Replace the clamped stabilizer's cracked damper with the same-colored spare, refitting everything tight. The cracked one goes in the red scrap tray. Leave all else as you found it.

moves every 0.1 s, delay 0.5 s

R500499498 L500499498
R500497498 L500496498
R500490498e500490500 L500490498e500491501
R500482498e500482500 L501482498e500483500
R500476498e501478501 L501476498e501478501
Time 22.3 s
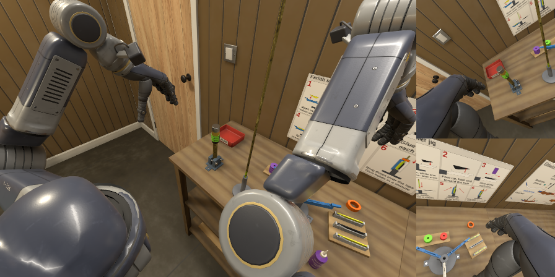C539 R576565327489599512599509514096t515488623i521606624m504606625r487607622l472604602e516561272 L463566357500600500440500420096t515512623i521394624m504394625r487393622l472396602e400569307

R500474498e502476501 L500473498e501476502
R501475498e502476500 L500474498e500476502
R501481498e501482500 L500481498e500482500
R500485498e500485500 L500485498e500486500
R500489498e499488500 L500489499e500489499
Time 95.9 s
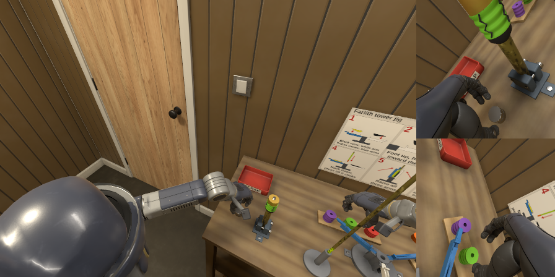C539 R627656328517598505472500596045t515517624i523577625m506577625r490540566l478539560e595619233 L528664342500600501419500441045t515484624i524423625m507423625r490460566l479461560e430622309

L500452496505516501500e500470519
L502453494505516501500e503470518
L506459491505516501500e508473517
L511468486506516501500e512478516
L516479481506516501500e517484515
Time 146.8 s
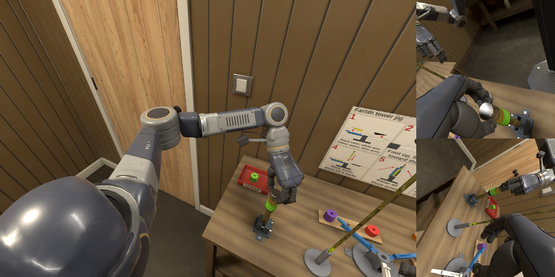C539 R603616268526592529426500567044t515517624i523576625m506576625r490540566l478539560e600617182 L548622327501600499473501596024t515473624i524434625m506434625r490457556l478458551e466573342

hold
hold
Lt503478493i498509497m500508497
Le501507499
Le502516498
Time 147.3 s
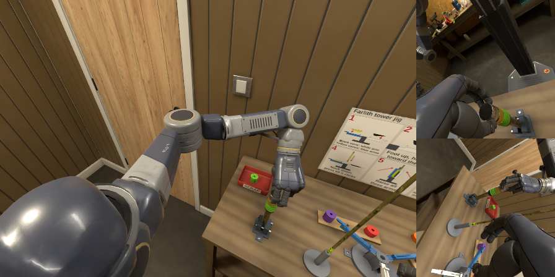C539 R603617268526592529426500567044t515517624i523576625m506576625r490540566l478539560e599617181 L548623327500600499514501599024t514474624i524435625m506435625r490457556l478458551e481573340

L498501499501498500500t501489498i499505499m500504499
L498501500501495500500t500499500i501500500m500501500
L498501500501487500500t500501500i500498500m500499500e489499503
L498501500501476500500t501502500i500497500m500497500
L498500501501465501500t501503500i500496500m500496500
L498500501500455500500t501504500i500495500m500495500r500501502l500501501
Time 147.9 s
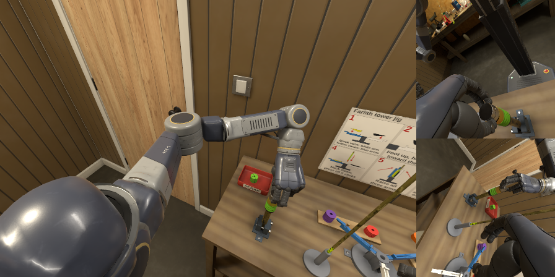C539 R603617268526592529426500567044t515517624i523576625m506576625r490540566l478539560e599617181 L548623327500600499514501599024t514474624i523435625m506435625r490457556l478458551e481576340

L498499501500449499500t501503500m500496500r501503503l501503503
L499498500501448500500i500497500m500497500r500502506l500501504e451503498
L499499499500450500500r500501504l501501503e458494497
L499499499500453499500r500500503l500500502
L500499499500456499500r500500502l500500503e476480498
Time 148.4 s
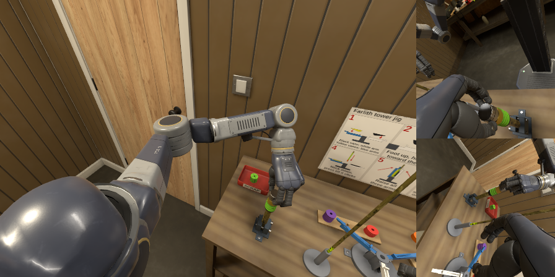C539 R603617268526592529426500567044t515517624i523576625m506576625r490540566l478539560e599617182 L548623327499600500480500598030t514477625i523432625m506432625r490457556l478458551e472578342

L500499499500459500500r500500502l500500503
L500499499500461500500r500500502e496487500
L500499499500462500500r500500502l501500502
L499500499499462500500r500500502
L499500500500461500500r500500502e520496504
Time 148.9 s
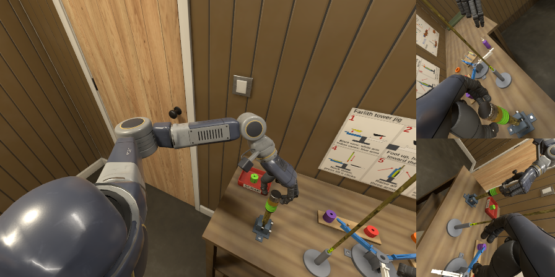C539 R603617268526592529426500567044t515517624i523576625m506576625r490540566l478539560e599617182 L548624328500600500409500540037t515480624i524427625m506427625r490460561l478460555e448579341

L500499500500457500500e533493506
L500499499500451500500
L500499499501448500500l500501501
L500499500501447500500e560501497
Re500499501 L499500499500447501500e559489492
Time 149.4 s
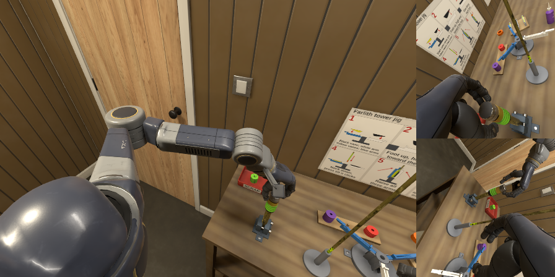C539 R603617268526592529426500567044t515517624i523576625m506576625r490540566l478539560e599618182 L548624328500600500405500468037t515480624i524427625m506427625r490460565l479460559e447571341

L499500499500447501500e556473487
L499500499500447501500e550461482
L498499499500447501500t500499500e543463479
L499498499500461500500e529476483
L499498500500483500500
